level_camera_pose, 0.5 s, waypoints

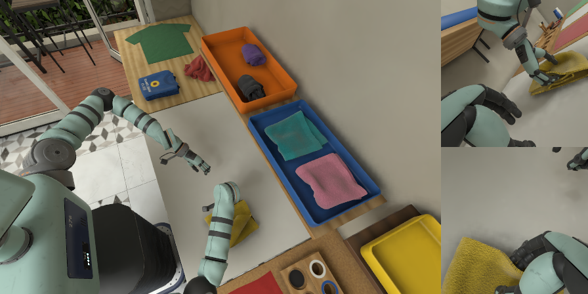R 17 873 195, 8 84 -54, -12 55 83, 28, tips 12 19 104, 18 60 105, 3 59 105. L -75 829 363, 28 94 -21, -88 34 35, 34, tips 13 -16 105, 18 -63 105, 4 -63 106. Base. Camera 1696, 1 86 51, 100 -1 0
R504718299508584446488555583028t500500500i500500500m500500500 L481707341528594479412534535034t500500500i500500500m500500500 B500500500

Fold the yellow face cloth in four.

R504719299508584446488555583022t500502500i500499500m500498500 Lt500499500i500501500
